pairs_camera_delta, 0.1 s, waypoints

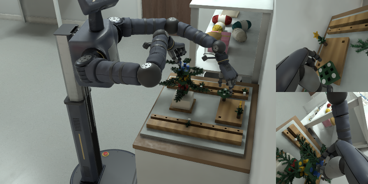R 211 -151 1652, 42 80 42, 36 -57 74, 1, tips 15 36 124, 16 59 125, 7 45 63, -10 43 56, -22 41 51. L 465 -17 1731, 5 83 56, -42 -49 76, 50, tips 15 -2 125, 15 -91 125, 6 -44 74, -10 -40 66, -21 -39 59. Base. Camera 1100, -5 -83 -56

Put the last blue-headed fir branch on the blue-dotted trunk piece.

R: position x=+1 y=+4 z=+3 rotation rx=-0.2 ry=+0.0 rz=+0.0 grip=-1 thumb thumb_x=+1 thumb_y=+10 thumb_z=-3 index index_x=+1 index_y=-9 index_z=-3 middle middle_x=+0 middle_y=-1 middle_z=+0 ring ring_x=+0 ring_y=+0 ring_z=+0 little little_x=+1 little_y=-1 little_z=+1 | L: position x=+0 y=+0 z=+0 rotation rx=-0.3 ry=+0.0 rz=-0.2 thumb thumb_x=+0 thumb_y=-1 thumb_z=+0 index index_x=+0 index_y=+0 index_z=+0 middle middle_x=+0 middle_y=+1 middle_z=+0 ring ring_x=+0 ring_y=+0 ring_z=+0 little little_x=-1 little_y=+0 little_z=-1 | base forward=+0 left=+0 turn_left=+0.0
